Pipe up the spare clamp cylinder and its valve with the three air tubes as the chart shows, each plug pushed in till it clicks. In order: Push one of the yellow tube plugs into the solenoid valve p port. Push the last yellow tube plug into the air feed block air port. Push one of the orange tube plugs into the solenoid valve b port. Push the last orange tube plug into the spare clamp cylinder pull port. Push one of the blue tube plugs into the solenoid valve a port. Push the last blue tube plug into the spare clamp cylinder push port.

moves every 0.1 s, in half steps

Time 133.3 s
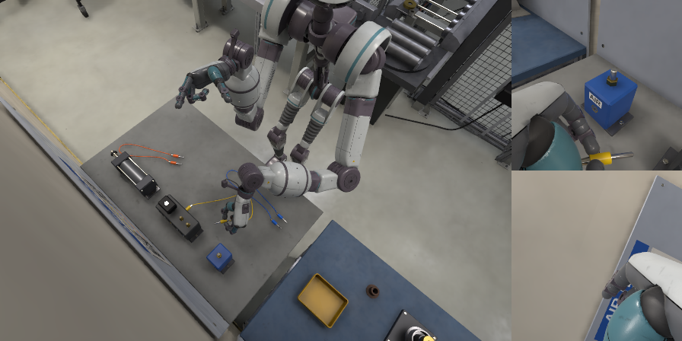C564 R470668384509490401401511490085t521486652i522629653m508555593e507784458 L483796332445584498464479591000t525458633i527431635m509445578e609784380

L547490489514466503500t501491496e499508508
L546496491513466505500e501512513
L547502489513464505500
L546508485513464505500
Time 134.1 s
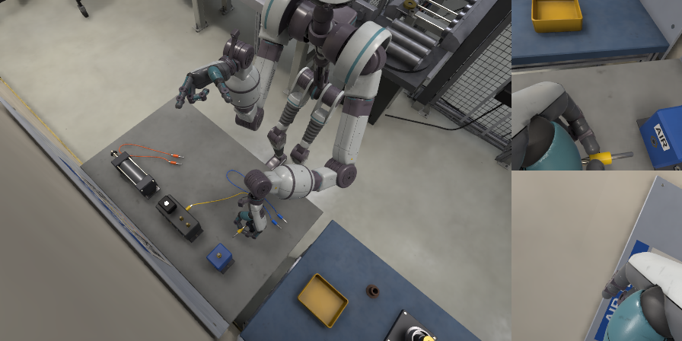C564 R471668384509490401401511490085t521486652i522629653m508555593e507784458 L498802324441579484430459558000t525458633i527431636m509445578e609791388

L493544474504486501500t501494498i501505498e487504506
L493528485t501493497i501506497e493500502
Li501507496
Li501506497
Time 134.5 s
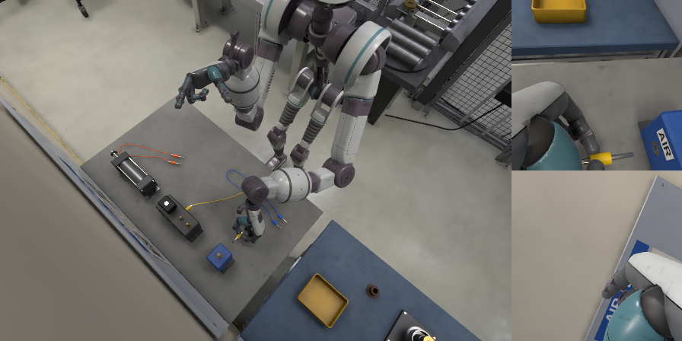C564 R470668383509490401401511490085t521486652i522629653m508555593e507784458 L497806321441579483427458555000t525458633i527431636m509445578e607791389

Lt501496498i501504498
Lm500500501
L498500499
hold
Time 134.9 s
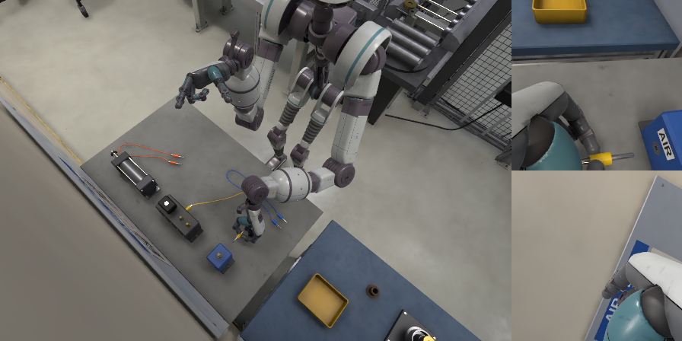C564 R470668384509490401401511490085t521486652i522629653m508555593e507784458 L497806321441579483427458555000t525459633i527431636m509445579e607791389

hold
hold
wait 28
L495504490502498501500
L490506481503498499500
